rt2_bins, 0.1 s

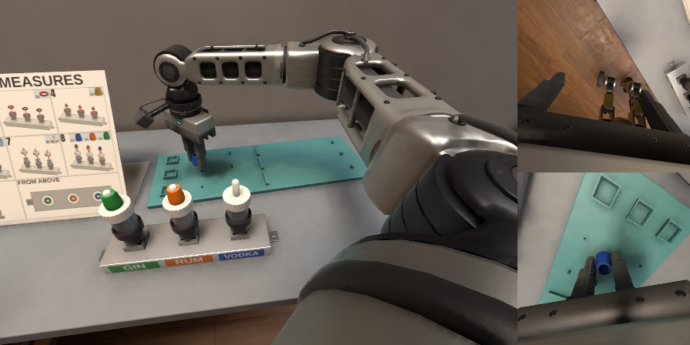R 503 -282 955, 0 0 -100, 100 8 0, 24. L 452 250 1179, 0 0 -100, 0 -100 0, 110. Base. Head -47 41. Camera 98 -62 1284, 51 -56 -65, -74 -68 0

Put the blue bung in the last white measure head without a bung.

0 111 132 143 128 128 128 208 128 128 128 128 128 128 0 128 128 128 128 128
